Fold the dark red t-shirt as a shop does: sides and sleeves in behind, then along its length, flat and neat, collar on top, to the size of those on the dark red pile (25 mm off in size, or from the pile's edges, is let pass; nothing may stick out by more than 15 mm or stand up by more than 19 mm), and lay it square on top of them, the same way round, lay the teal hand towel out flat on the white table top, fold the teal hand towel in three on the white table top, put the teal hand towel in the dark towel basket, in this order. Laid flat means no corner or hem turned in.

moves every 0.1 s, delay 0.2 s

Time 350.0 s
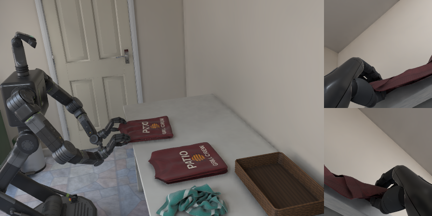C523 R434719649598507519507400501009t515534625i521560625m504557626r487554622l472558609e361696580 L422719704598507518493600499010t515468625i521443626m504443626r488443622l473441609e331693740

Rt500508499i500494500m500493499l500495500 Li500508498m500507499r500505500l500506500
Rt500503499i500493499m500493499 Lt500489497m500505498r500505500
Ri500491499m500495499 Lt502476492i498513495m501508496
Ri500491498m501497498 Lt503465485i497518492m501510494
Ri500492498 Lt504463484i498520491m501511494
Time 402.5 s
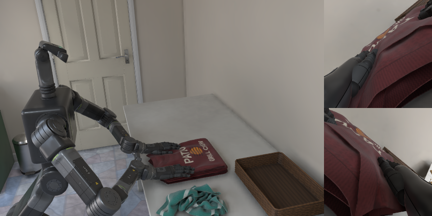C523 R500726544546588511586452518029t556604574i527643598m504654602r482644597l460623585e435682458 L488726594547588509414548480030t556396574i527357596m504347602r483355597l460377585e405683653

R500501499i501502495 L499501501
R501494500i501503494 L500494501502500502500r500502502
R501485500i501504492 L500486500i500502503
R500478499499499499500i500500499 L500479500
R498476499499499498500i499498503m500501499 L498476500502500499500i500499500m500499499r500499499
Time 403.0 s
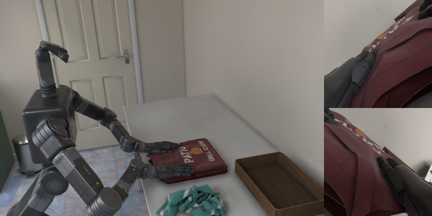C523 R500724544545588510586453519030t556604575i527645593m504652603r482644597l460623585e435682458 L488724595545589510414547481029t556397575i526358598m504347603r482356599l460377585e405682653

R493478498500499496500i499495507 L493478500502500497500t499499499i500498498r500498498e502494504
R484481496501499494500t500501499i499498504e495496490 L484481499502499494500e496497505
R475484494501499493500i500499503e490498487 L475484499502499492500e490502506
R469487493502500492500i500500501e486502487 L468487499502499492500i500501500e486505506
R467488494502499492500t501500500 L466487499502499492500e485507505
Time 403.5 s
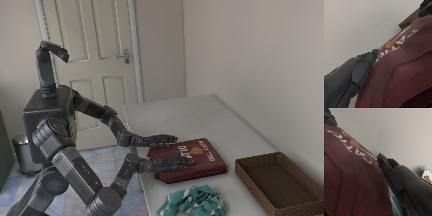C523 R497713542551585511583448520030t556604575i527643597m504653603r482644597l460623585e435679455 L484713594550585513417552482029t556396574i526358599m504347602r482355598l460377585e406680655

R468488494502499491500 L468488497502499491500i500501500e486508503
R471489494502499490500i500501499 L470489497502499490500i501496495e488508500
R472490494502498488500t497501500 L470490496503499489500e488509499
R474492495503498488500 L472491496503499488500e489510497
R476493496503498489500t499500500 L475492496502498489500e490510496
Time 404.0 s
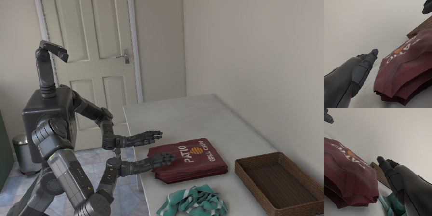C523 R481706538564575516573434519030t557604574i527644597m504653602r482644597l460623585e427680448 L468706593564575517427566483027t555396574i526361602m504347602r482355598l460377585e398683657

R481494497502499492500 L480494497502498491500i500497496e493508496
R487495498501499494500 L486496498502499494500
R492498499501499496500 L491498499501500496500
hold
R499500500
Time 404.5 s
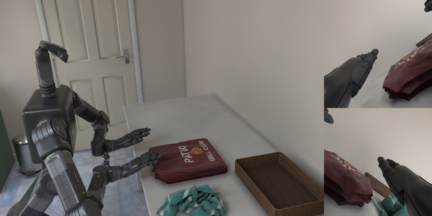C523 R471703536575563520560422518030t556604574i527644597m504653602r482644597l460623585e420681444 L457702591575563521439578484028t555396574i526360601m504347602r482355598l460377585e394687655

hold
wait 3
R502500500 L501500501
hold
R502500501 L501500500
R501500501
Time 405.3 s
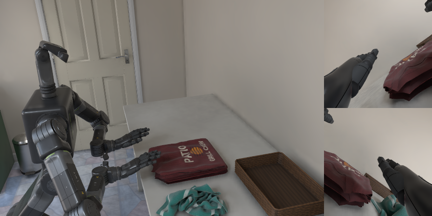C523 R471703536576562521560422517030t556604574i527644597m504653602r482644597l460623585e419681443 L457702591575562521440578484028t555396574i526360601m504347602r482355598l460377585e393688655

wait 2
Lt509506503i499500500m500502502
Lt522530519i498512511m500511510r501504504l500501501
Lt516560537i496525519m500528519r503513512l503504505
Lt485584546i496526518m499531518r504526519l507510511
Lt446587533i497518510m499530512r504525517l510516515
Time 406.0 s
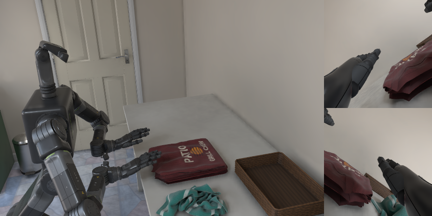C523 R471703536575562521560422517030t556604574i527644597m504653602r482644597l460623585e420681443 L457703591575562521440578484032t565403579i525363604m504350606r482356598l460378585e393688655

Lt448560514i499512505m500519505r503523512l508511510
Lt466532500m500513502r501514506l504506505
Lt488514497r501509503l502504503
Lt492506498
hold
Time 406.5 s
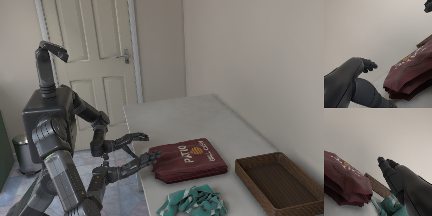C523 R471703536575562521560422517030t556604574i527644597m504653602r482644597l460623585e420681443 L457703591575562521440578484096t524506625i521393624m504390625r487389621l471392600e393688655

Rt506497502i499497503m500499500
Rt521476515i498488513m500492508r501497504l500500501
Rt519447534i496476521m500479516r502490510l503496505 Lt499500500
Rt493420545i495468522m500466519r504476519l507489512
Rt448409537m500467515r504473518l509488512
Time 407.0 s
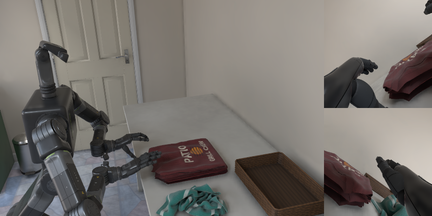C523 R471703536575562521560422517036t569592581i526637604m504648607r483643599l460623585e420681443 L457703591575562521440578484096t516512623i521394624m504393625r488393622l472395602e393688655

Rt447434518i498485507m500478507l508487511
Rt459463502m500487503r502484507
Rt483484497l503494504
Rt491494498
Rr500498500
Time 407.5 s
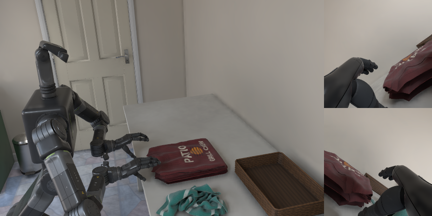C523 R471703536575562521560422517096t524494625i521607623m504610625r487613620l470607600e420681443 L457703591575562521440578484096t515512623i521394624m504393625r488393622l472395602e393688655

hold
Rt499500500
hold
hold
hold
hold
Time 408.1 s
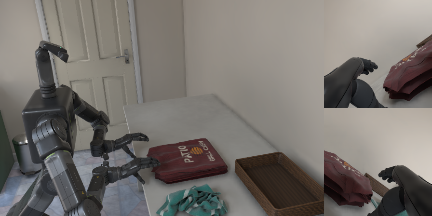C523 R471703536575562521560422517096t515488623i521606624m504607626r488607621l472605602e420681443 L457703591575562521440578484096t515512623i521394624m504393625r488393622l472395602e393688655

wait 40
B499498499
B496489494
B491476488
B485463482
B481454477
R498499496 B478447473
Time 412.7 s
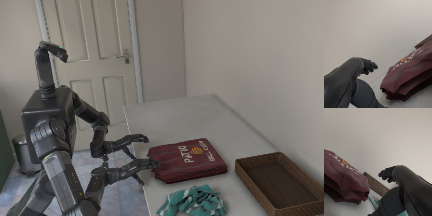C523 R470703531576562519560422517096t515488623i521606624m504607626r488607621l472605602e417681437 L457703586575563519439578485096t515512623i521394624m504393625r488393622l472395602e394688650

B477444471
B477444471
B478447473
B480453476
B485463481
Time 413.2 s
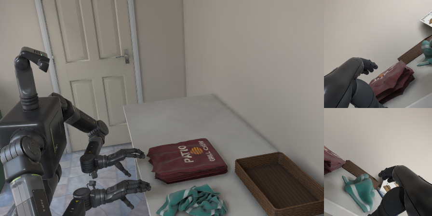C523 R461703490577562512561422510096t515488623i521606624m504607626r488607621l472605602e399681404 L453702546577562513438578492096t515512623i521394624m504393625r488393622l472395602e397688618

B490474487
B495487493
hold
L502501503500500500500
hold
